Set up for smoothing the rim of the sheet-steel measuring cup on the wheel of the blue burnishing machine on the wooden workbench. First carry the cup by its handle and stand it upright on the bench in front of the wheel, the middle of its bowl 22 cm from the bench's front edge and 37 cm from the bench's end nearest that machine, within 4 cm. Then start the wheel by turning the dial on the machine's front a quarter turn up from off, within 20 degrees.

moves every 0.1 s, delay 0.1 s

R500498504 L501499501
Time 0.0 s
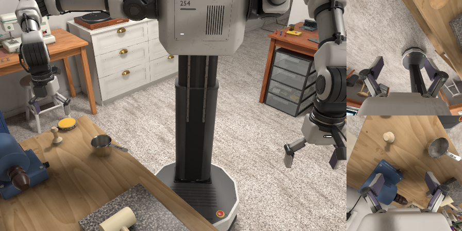C534 R394636457500600500600500495096e371559530 L581620374500600500400500505096e585522441

R503499504
R509500505500499500487
R518502507502495502500
R528505507505488503500 L502500502
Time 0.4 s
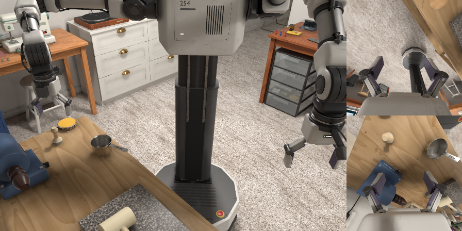C534 R396637458500600501600500496084e371555528 L581620374500600500400500505096e585522441

R537507506508482505484
R544510502510477505500
R547513499512473506482
R547515497512472506500
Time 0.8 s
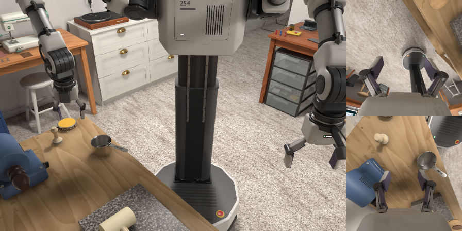C534 R411641459491599511597507523064e387525497 L581620374500600500400500505096e585522441

R547516495512472506494
R547517494512472505500
R548518493512472505500
R549520491511472506500
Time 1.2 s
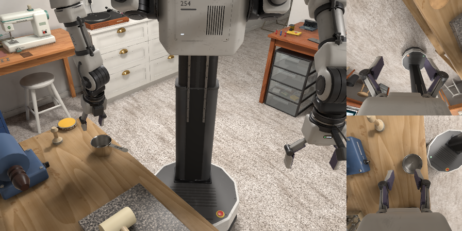C534 R429648456474594522580508560050e428518458 L581620374500600500400500505096e585522441

R549520490511473505500
R545519491510476504500
R537516494507482503500
R526512497504489501500
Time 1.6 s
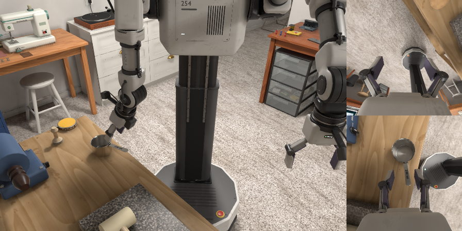C534 R448656452458588524554502584050e472528445 L582620374500600500400500505096e585522441

R515507498502494500500
hold
hold
R499500501
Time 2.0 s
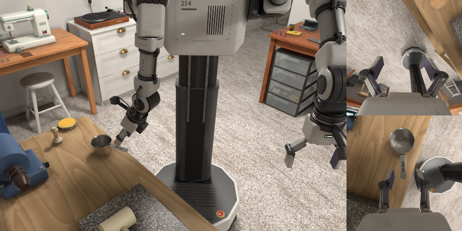C534 R454659451456586524547500588050e485533445 L581620374500600500400500505096e585522441

hold
hold
R496503502
R492509502500499500486
R488518504
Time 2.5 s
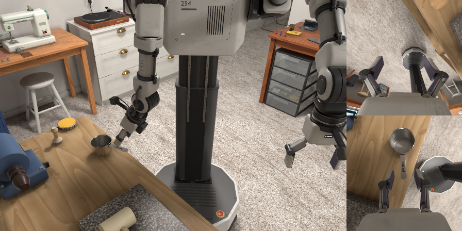C534 R453660451456587523547500588050e482535444 L581620374500600500400500505096e585522441

R485525506500500500484
R485525507
R488521507
R492514506
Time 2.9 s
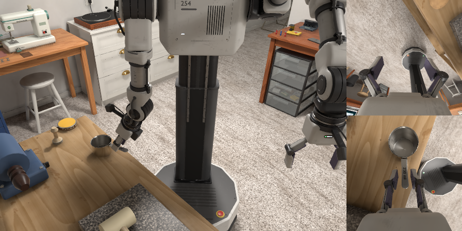C534 R448669453456587524547499588031e474544441 L581620374500600500400500505096e585522441

R495509504
R498504503
hold
hold
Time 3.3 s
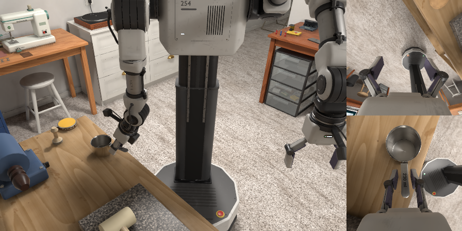C534 R446673454456587524547500588031e472547440 L581620374500600500400500505096e585522441

R500499501500499500469
hold
hold
hold
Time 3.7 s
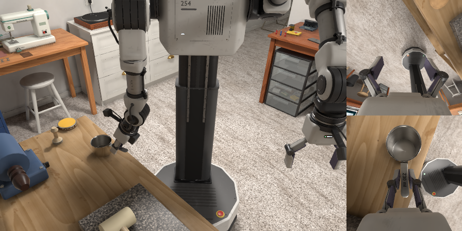C534 R446673454456587523546500589017e473547440 L581620374500600500400500505096e585522441

hold
R499495501
R499490500
R499484498
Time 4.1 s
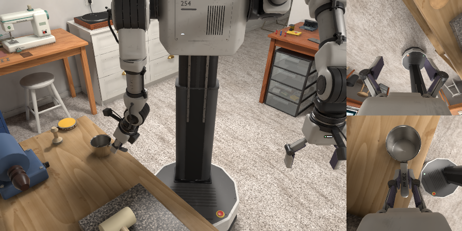C534 R446671454456587523546500589017e472546440 L581620374500600500400500505096e585522441

R498481497
R498485497
hold
hold
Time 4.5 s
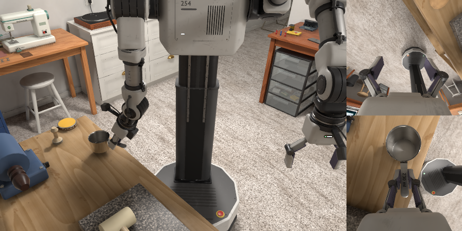C534 R445665452456587523546500589017e472540442 L581620374500600500400500505096e585522441

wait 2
R500499502
hold
R500498503
hold
R499499503
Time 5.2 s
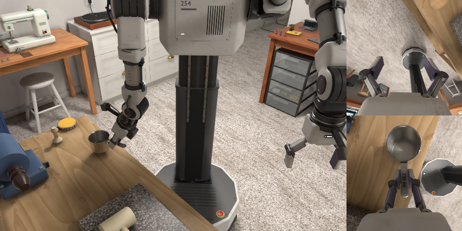C534 R445665452456587523546500589017e472540442 L581620374500600500400500505096e585522441

hold
hold
hold
R496496494500496500500
